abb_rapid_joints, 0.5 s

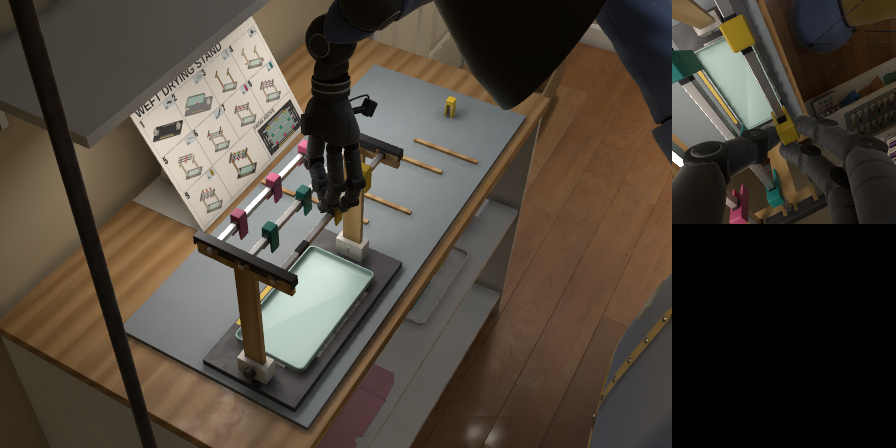R joints 130 30 -109 107 -66 42 29, 675 -19 343, -11 26 -96, -81 54 23, 5, tips 0 -15 176, 15 19 178, -15 6 177. Torso joints 627. Base. Camera 248 908 1318, 29 -64 -71, -91 -41 0
MoveAbsJ [130.2,29.8,-108.6,107.1,-65.5,42.3,28.8], vmax, fine, tool0;
g_MoveTo 4.8;
Set_thumb [0.0,-14.9,176.4];
Set_index [15.2,18.9,178.1];
Set_middle [-15.2,6.0,176.8];
Set_torso [627.5];
Set_base [0.0,0.0,0.0];

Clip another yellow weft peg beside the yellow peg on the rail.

MoveAbsJ [130.2,29.8,-109.2,107.3,-64.8,42.0,29.1], vmax, fine, tool0;
g_MoveTo 0.0;
Set_thumb [0.0,-5.3,172.6];
Set_index [15.2,4.9,173.1];
Set_middle [-15.2,4.9,176.4];
Set_torso [626.5];
